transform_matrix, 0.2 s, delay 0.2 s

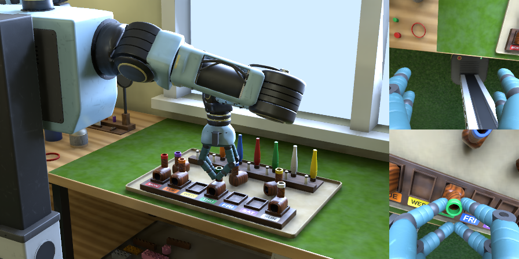R 356 -269 864, -5 -1 -100, 26 -97 0, 13, tips 19 -14 130, 19 15 130, -19 6 128, -19 -7 128. L 323 181 1087, 0 0 -100, 0 -100 0, 112, tips 19 66 131, 19 -66 131, -19 -66 131, -19 66 131. Base. Camera -828 -816 1439, 84 43 -33, 46 -89 -1
right matrix: 0.966 0.256 -0.046 0.356 0.256 -0.967 -0.010 -0.269 -0.047 -0.002 -0.999 0.864; gripper: 0.013; thumb: 0.019 -0.014 0.130; index: 0.019 0.015 0.130; middle: -0.019 0.006 0.128; ring: -0.019 -0.007 0.128
left matrix: 1.000 0.000 -0.002 0.323 0.000 -1.000 0.001 0.181 -0.002 -0.001 -1.000 1.087; gripper: 0.112; thumb: 0.019 0.066 0.131; index: 0.019 -0.066 0.131; middle: -0.019 -0.066 0.131; ring: -0.019 0.066 0.131
base: 0.000 0.000 0.000

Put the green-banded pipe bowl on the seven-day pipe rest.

right matrix: 0.966 0.256 -0.045 0.356 0.256 -0.967 -0.010 -0.269 -0.046 -0.002 -0.999 0.874; gripper: 0.030; thumb: 0.019 -0.026 0.130; index: 0.019 0.027 0.131; middle: -0.019 0.021 0.129; ring: -0.019 -0.021 0.129
left matrix: 1.000 0.000 -0.002 0.323 0.000 -1.000 0.000 0.181 -0.002 0.000 -1.000 1.087
